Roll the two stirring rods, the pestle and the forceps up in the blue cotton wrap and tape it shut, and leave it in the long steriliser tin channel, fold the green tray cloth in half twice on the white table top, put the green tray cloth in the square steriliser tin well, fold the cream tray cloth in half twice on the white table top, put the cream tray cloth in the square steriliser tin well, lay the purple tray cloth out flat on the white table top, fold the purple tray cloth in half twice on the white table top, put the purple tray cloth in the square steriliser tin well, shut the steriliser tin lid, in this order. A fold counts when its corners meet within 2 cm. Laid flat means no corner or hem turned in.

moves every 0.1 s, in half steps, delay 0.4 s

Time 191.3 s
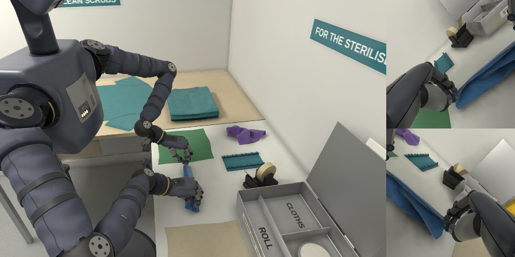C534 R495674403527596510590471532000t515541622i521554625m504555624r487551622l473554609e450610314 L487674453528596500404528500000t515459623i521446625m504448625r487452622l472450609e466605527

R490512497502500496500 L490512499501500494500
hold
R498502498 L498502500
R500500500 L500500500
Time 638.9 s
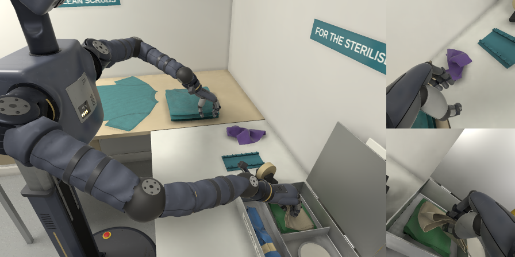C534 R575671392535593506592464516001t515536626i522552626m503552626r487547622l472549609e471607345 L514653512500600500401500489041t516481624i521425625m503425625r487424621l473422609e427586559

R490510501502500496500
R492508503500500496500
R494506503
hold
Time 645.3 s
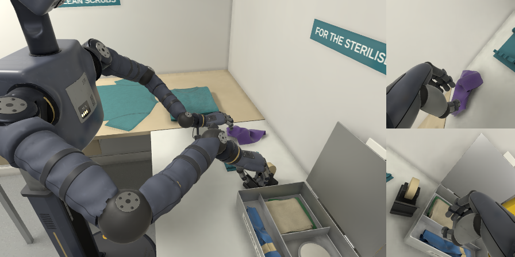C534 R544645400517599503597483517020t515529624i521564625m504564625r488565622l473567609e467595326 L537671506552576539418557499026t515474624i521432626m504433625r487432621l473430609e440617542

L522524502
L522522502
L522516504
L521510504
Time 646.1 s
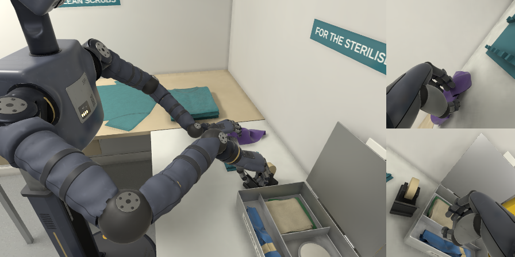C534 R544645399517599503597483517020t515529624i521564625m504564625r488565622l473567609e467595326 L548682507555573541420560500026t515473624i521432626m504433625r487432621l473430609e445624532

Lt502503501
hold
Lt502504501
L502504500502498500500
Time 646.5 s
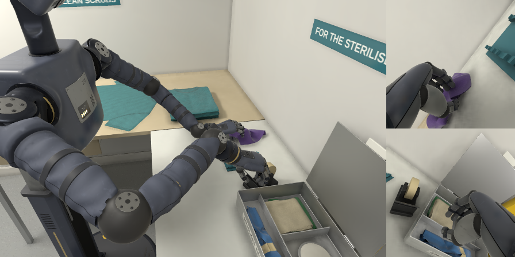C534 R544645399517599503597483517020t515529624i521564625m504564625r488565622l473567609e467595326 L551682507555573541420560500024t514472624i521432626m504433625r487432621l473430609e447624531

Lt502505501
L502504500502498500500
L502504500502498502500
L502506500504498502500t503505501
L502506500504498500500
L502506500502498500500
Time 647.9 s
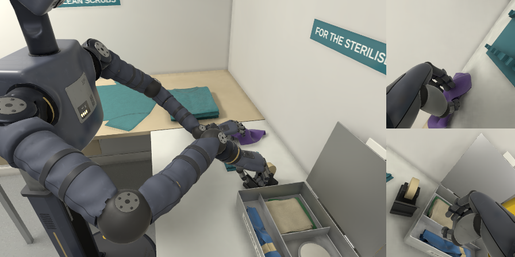C534 R544645399517599503597483517020t515529624i521564625m504564625r488565622l473567609e467595326 L552682507553571546420560500026t514473624i521432626m504433625r487432621l473430609e448625528

L502508502502498500500t504505501
L504508502502498500500
L506508501504498500500
L508508501
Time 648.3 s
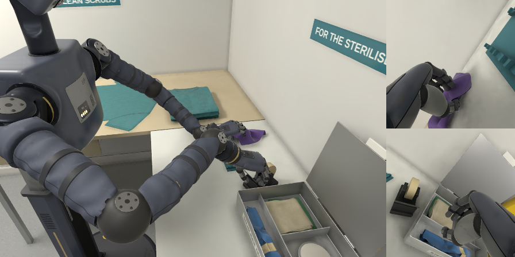C534 R544645399517599503597483517020t515529624i521564625m504564625r488565622l473567609e467595326 L552682507552570549420560500026t514474624i521432626m504433625r487432621l473430609e450625527

L510508501
L510506499t505505501
L510506497
L510506495
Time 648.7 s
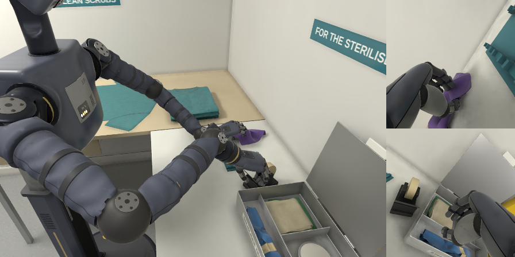C534 R544645399517599503597483517020t515529624i521564625m504564625r488565622l473567609e467595326 L553682507552568551420560500026t515473624i521432626m504433625r487432621l473430609e450626525

L507506493
L505506493
hold
hold
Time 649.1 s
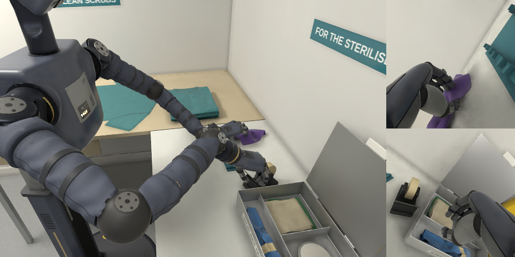C534 R544645399517599503597483517020t515529624i521564625m504564625r488565622l473567609e467595326 L555682507552568552420560500026t515474624i521432626m504433625r487432621l473430609e452626524

hold
L496496496t505514500i500492500m500492500r500492500l500492500
L491484493t505516500
L489478493496498502500t503515499
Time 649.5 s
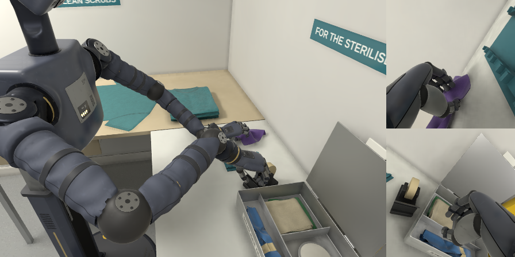C534 R544645399517599503597483517020t515529624i521564625m504564625r488565622l473567609e467595326 L556682506552568552420560500026t515474624i521432626m504433625r487432621l473430609e452626523

L489476493494498505500t501510499l500498500
L493482495492496505500t498499500
L498492498491494507500t496493500
L502496498491494507500
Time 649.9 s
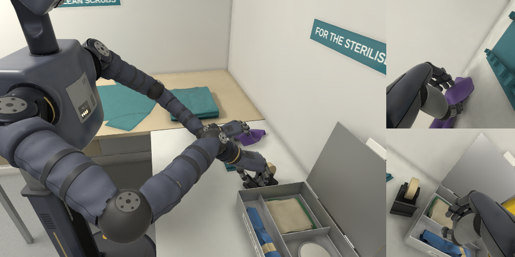C534 R544645399517599503597483517020t515529624i521564625m504564625r488565622l473567609e467595326 L555679505551569551420560500044t519485625i521426626m504426625r487425621l473423609e452626524

L504496498491494507500t498495500
L502498498489494507500
L500496498489494507500
L500496500489494509500
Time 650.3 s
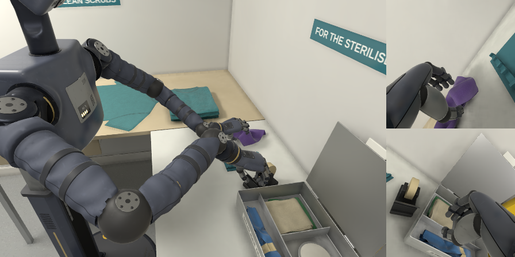C534 R544645399517599503597483517020t515529624i521564625m504564625r488565622l473567609e467595326 L553677504546574549417556493046t517486624i521425626m504425625r487424621l472422609e451624526

L500496500489496509500
L502498498489496507500
L502496498489494507500
L502496498489494507500e510490501
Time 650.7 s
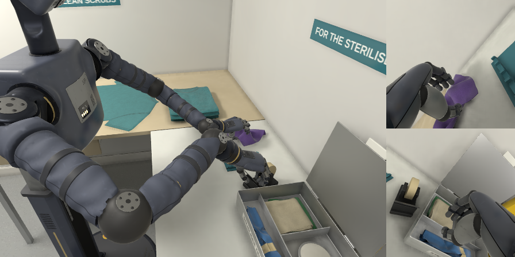C534 R544645399517599503597483517020t515529624i521564625m504564625r488565622l473567609e467595326 L554676503540580544415550485043t516482624i521425626m504425625r487424621l472422609e452624526

L502496496489494507500
L500498498489494509500
L502498498489494509500
L502496500491494507500
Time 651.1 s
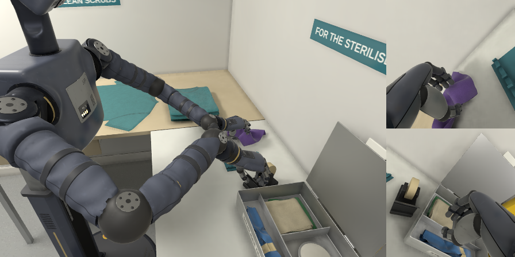C534 R544645399517599503597483517020t515529624i521564625m504564625r488565622l473567609e467595326 L554676503533586538413543478043t516482624i521425626m504425625r487424621l472422609e453623526

L502496498491494507500
L500498498489496507500
L500498498489496507500
L502498500489494509500
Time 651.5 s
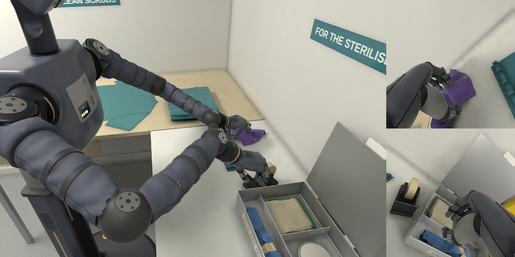C534 R544645399517599503597483517020t515529624i521564625m504564625r488565622l473567609e467595326 L554675502526591532411535470043t516482624i521425626m504425625r487424621l472422609e455621526

L502498498489494509500
L502496498489494507500
L502496498491494507500
L500498498494496505500
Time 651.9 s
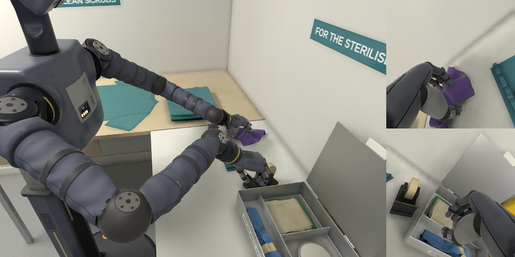C534 R544645399517599503597483517020t515529624i521564625m504564625r488565622l473567609e467595326 L554675502519595526411528464043t516482624i521424626m504425625r487424621l472422609e456620525

hold
hold
hold
L500500500494498503500
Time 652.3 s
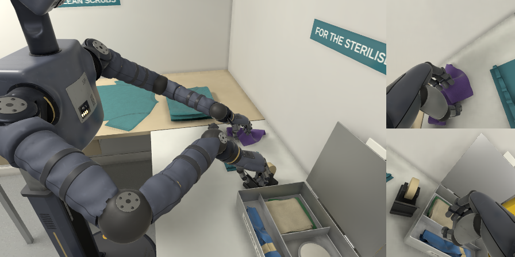C534 R544645399517599503597483517020t515529624i521564625m504564625r488565622l473567609e467595326 L554675501513597519411520458043t516482624i521424626m504425625r487424621l472422609e458620525

L500498500491496507500
L502498500489496507500
L502498498489494507500
L502496498489494509500
L502496500489494509500
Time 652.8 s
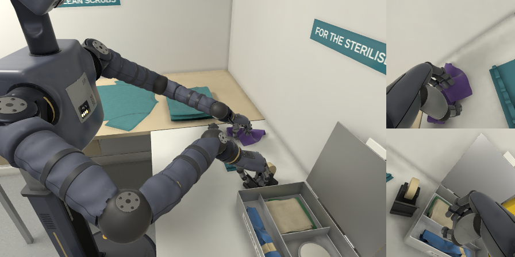C534 R544645399517599503597483517020t515529624i521564625m504564625r488565622l473567609e467595326 L554675501510598516411517457043t516482624i521424626m504425625r487424621l472422609e458620524

L500498500491494507500
L500498498491494507500
L502498498489494507500
L502498498489494507500
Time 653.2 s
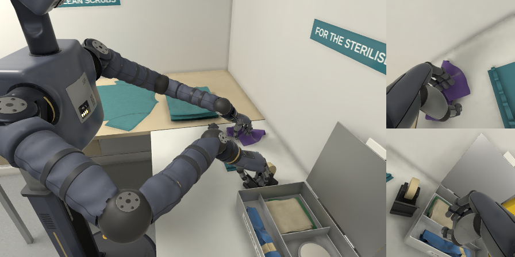C534 R544645399517599503597483517020t515529624i521564625m504564625r488565622l473567609e467595326 L554674500504600508412507452043t516482624i521424626m504425625r487424621l472422609e459619524

L504502500492492505500
L506504501496490502500
L506506499498490502500
L506508501500488500500
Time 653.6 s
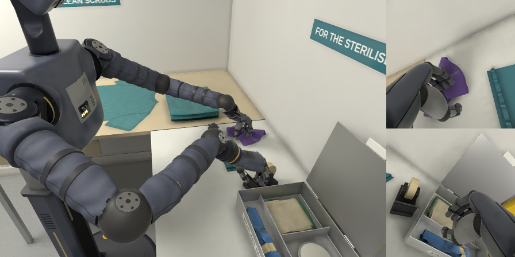C534 R544645399517599503597483517020t515529624i521564625m504564625r488565622l473567609e467595326 L554674500498600500415498448043t516482624i521424626m504425625r487424621l472422609e461618522

L506508501500488500500
L506508501500488500500
L506508499500488500500
L506508499500488500500
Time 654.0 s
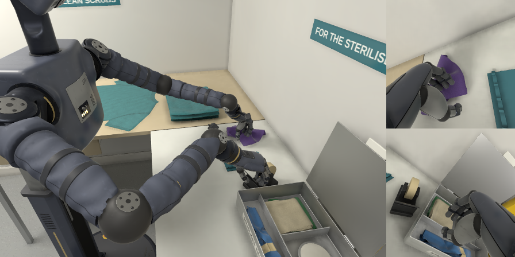C534 R544645399517599503597483517020t515529624i521564625m504564625r488565622l473567609e467595326 L555675499495600497419494442043t516482624i521424626m504425625r487424621l472422609e463618520

L506508501502490500500
L506510499502490500500
L504516502500492500500
L502520500
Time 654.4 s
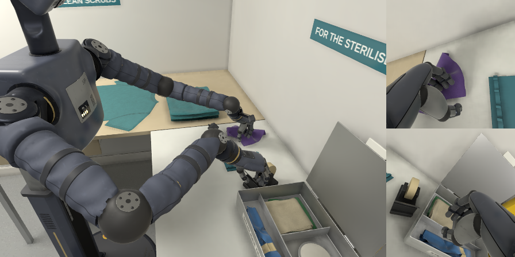C534 R544645399517599503597483517020t515529624i521564625m504564625r488565622l473567609e467595326 L556677500496600496425494434043t516482624i521424626m504425625r487424621l472422609e464619516

L500520500
L498518500
L500516500
L500514500
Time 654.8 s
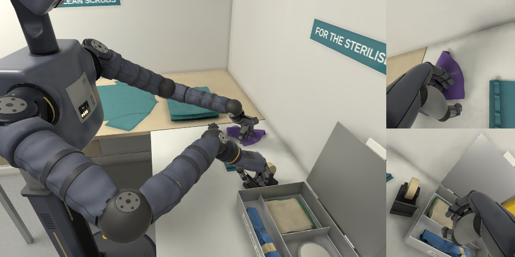C534 R544645399517599503597483517020t515529624i521564625m504564625r488565622l473567609e467595326 L558680500496600496429494430043t516482624i521424626m504425625r487424621l472422609e466619513

L500508500
hold
hold
L485506495e491500515
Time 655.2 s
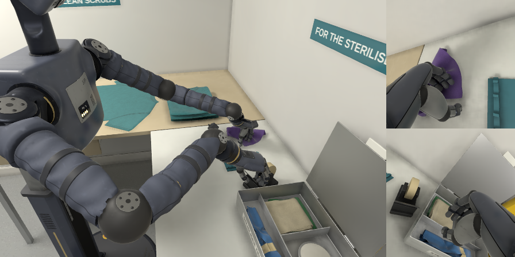C534 R544645399517599503597483517020t515529624i521564625m504564625r488565622l473567609e467595326 L558684500496600496429495430043t516482624i521425625m504425625r487424621l472422609e466620511

L469506493
L457506492500502502500
L453506491498504502500
L451506491498504502500
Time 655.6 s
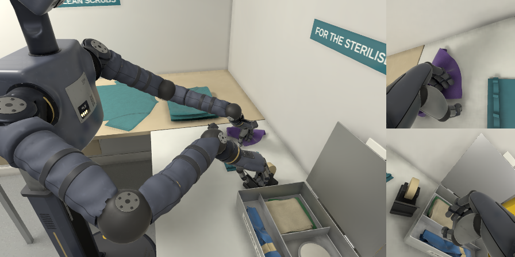C534 R544645399517599503597483517020t515529624i521564625m504564625r488565622l473567609e467595326 L558684500497600496429495430043t516482624i521424625m504425625r487424621l472422609e466620511

L451506491i500501500
L451506491500502502500
L451506489500504502500
L449506489i500502500
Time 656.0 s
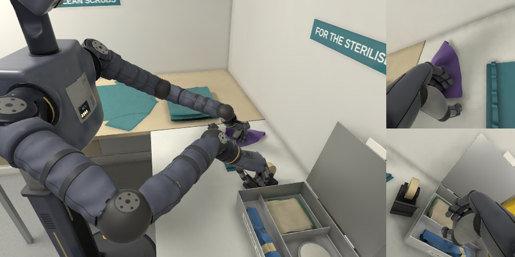C534 R544645399517599503597483517020t515529624i521564625m504564625r488565622l473567609e467595326 L549684498497600496428495431043t516482624i521424625m504425625r487424621l472422609e461622517

L449506491498504504500
L451504491498504504500
L451506489498504502500e474498523
L451506489498504502500e476496523
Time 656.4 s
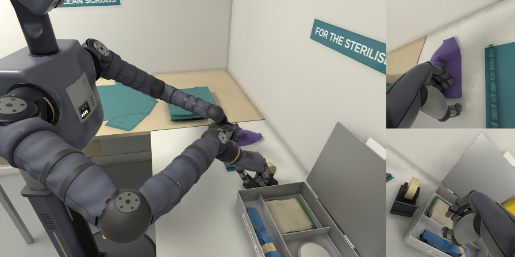C534 R544645399517599503597483517020t515529624i521564625m504564625r488565622l473567609e467595326 L539684496497600497426496433043t516482624i521424625m504425625r487424621l472422609e454624523

L450506487500506502500
L450506487500506502500
L450504487498506504500
L450504487498506504500i501500500
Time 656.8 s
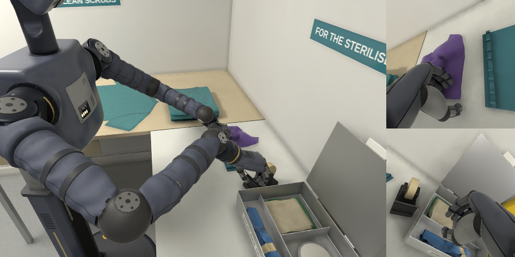C534 R544645399517599503597483517020t515529624i521564625m504564625r488565622l473567609e467595326 L529684494497600497424496435042t516482624i521425625m504425625r487424621l472422609e448625528

L450504485500508502500m500500501
L452506485500508502500
L452504483498508502500
L450504483498508502500i499500500
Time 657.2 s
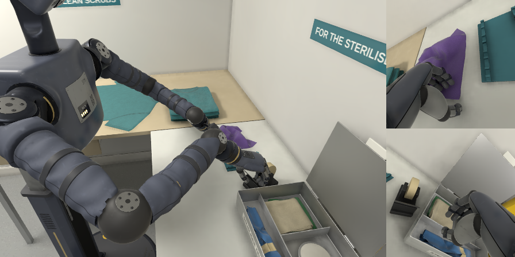C534 R544645399517599503597483517020t515529624i521564625m504564625r488565622l473567609e467595326 L518684491496600497421495438042t516482624i521425625m504425625r487424621l472422609e443625533

L452506485500508502500
L452506485500508502500e485494514
L452506483498508502500
L452504483498510502500i500499500
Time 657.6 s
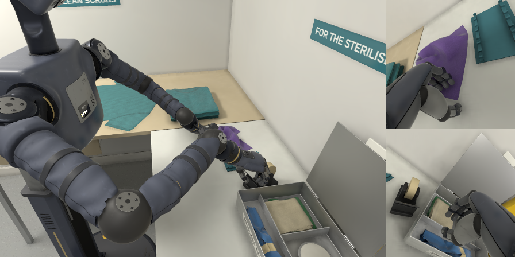C534 R544645399517599503597483517020t515529624i521564625m504564625r488565622l473567609e467595326 L508684487497600497418495443042t516482624i522425625m504424626r487424621l472422609e438625536

L452504485500510502500
L459506488500508502500
L467506489
L479504494498502502500
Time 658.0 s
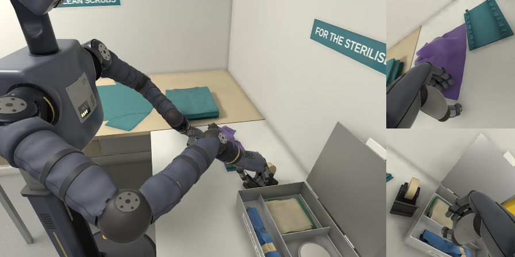C534 R544645399517599503597483517020t515529624i521564625m504564625r488565622l473567609e467595326 L499684484497600497414496448042t516482624i521425625m504425625r487424621l472422609e434624539

Li500501500
Lm499500500
hold
L496504498
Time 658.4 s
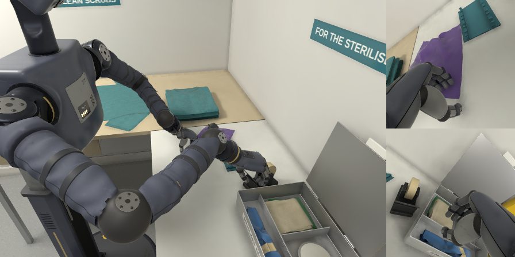C534 R544645399517599503597483517020t515529624i521564625m504564625r488565622l473567609e467595326 L491684482497600498412496453043t516482624i521424625m504425625r487424621l472422609e430624540

L485504493500502502500
L474504487
L464504484500504502500m501500500
L458504480
L456504478498504502500
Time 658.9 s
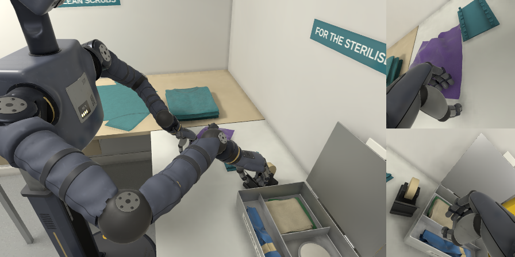C534 R544645399517599503597483517020t515529624i521564625m504564625r488565622l473567609e467595326 L490684481496600498412496453043t516482624i521425625m503425625r487424621l472422609e430624541

L456504478498506502500
L458504478
L457504476500504502500e493510495
L457504476500504502500e495508492
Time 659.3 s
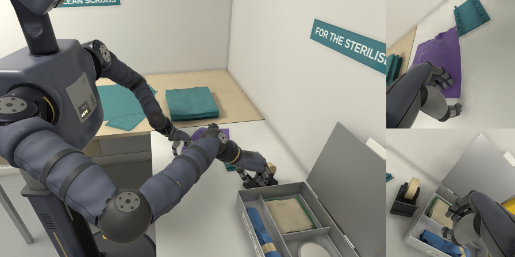C534 R544645399517599503597483517020t515529624i521564625m504564625r488565622l473567609e467595326 L483684477496600498411496455043t516482624i521425625m504425625r487424621l472422609e428625540

L459504476500504502500
L457504476
L457504474498504502500
L457504474
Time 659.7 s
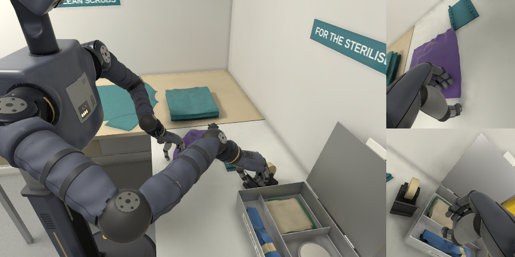C534 R544645399517599503597483517020t515529624i521564625m504564625r488565622l473567609e467595326 L474684473496600498409496458043t516482624i521424625m504425625r487424621l472422609e425627540

L459504474500502502500
L459504474500502502500
L461504474500502502500
L465504477500502502500i500501501m500499501
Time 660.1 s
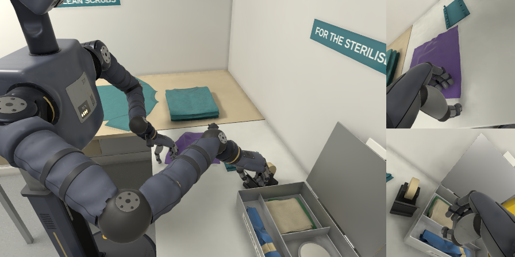C534 R544645399517599503597483517020t515529624i521564625m504564625r488565622l473567609e467595326 L465684468496600498408495461043t516482624i521424625m504425625r487424621l472422609e423630537

L472504483
L483504490
Li500502500
hold
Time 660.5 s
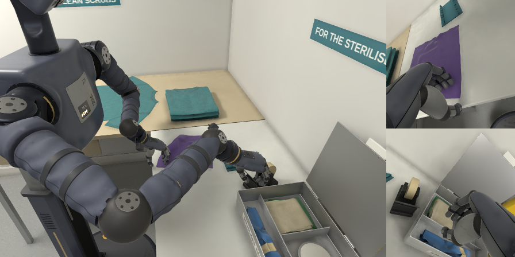C534 R544645399517599503597483517020t515529624i521564625m504564625r488565622l473567609e467595326 L457684462496600498408496462043t516482624i521424625m504425625r487424621l472422609e420634533

hold
R500496500e502490500 L496502500i500502499m499501499e506494503
R500486500e502480500 L496492500e506484503
R500472500e502470500 L500476502e502470504
R498460500e500460500 L500460502i500499500e500460502
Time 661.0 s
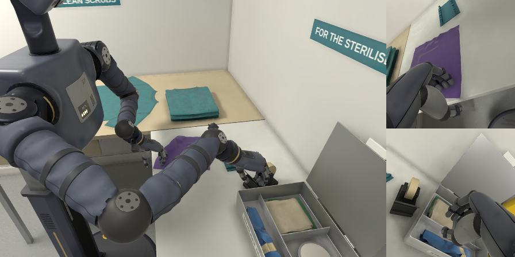C534 R544645399517599503597483517020t515529624i521564625m504564625r488565622l473567609e467595326 L455684460496600498408496462043t516482624i521425626m504424626r487424621l472422609e419636531

R498450500e502454500 L500448500i500498500m501500500e500456502
R500448500e502454500 L500446500e500456500
R500452500e500454500 L500452500e500458500
R500458500e500458500 L500458500e500458500
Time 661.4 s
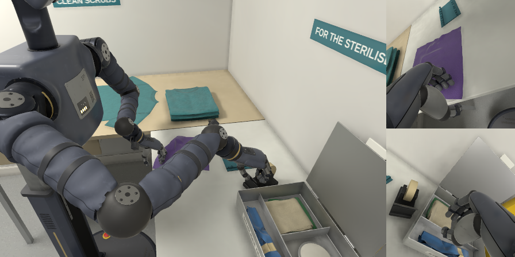C534 R544640400517599503597483517020t515529624i521564625m504564625r488565622l473567609e468591326 L455680461495600498408495462042t516482624i521427625m503425625r487424621l472422609e419633532

R500458500e500458500 L500458500e500458500
R500460500e500460500 L500460500e500458500
R500460500e500460500 L500462500e500458500
R500458500e500458500 L498458500e500458500
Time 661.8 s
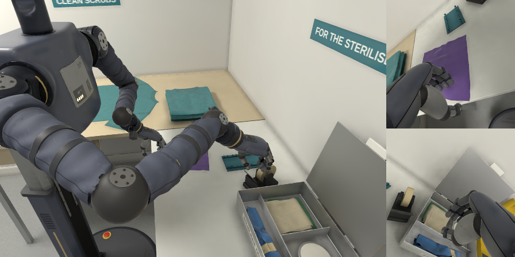C534 R544629400517599503597483517020t515529624i521564625m504564625r488565622l473567609e468580326 L454669461495600498408495462042t516482624i521425625m504425625r487424621l472422609e420623532

R500458500e500458500 L500458500e500458500
R500466500e500462500 L500466500e500458500
R500478500e500470502 L500476498e498464500
R500490500
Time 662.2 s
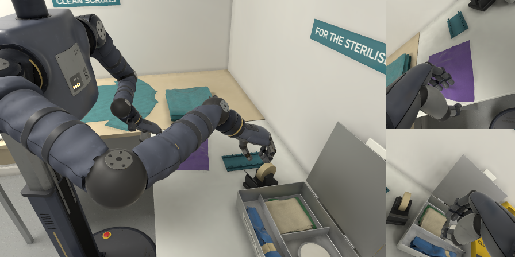C534 R544620400517599503597483517020t515529624i521564625m504564625r488565622l473567609e468571326 L454660461495600498408495462042t516482624i521425625m504425625r487424621l472422609e420614532

hold
hold
R500498500
hold
